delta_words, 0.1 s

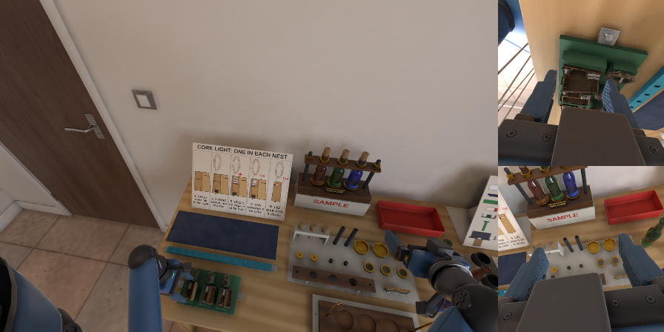R 399 563 276, 15 57 81, 98 0 -18, 94. L -217 883 264, 36 93 -7, 18 0 98, 62. Base. Camera 946, 0 73 68, 100 0 0

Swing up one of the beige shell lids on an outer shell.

R right 0 L left 5 up 1 near 3 tipaway 2 tipleft 12 close 39
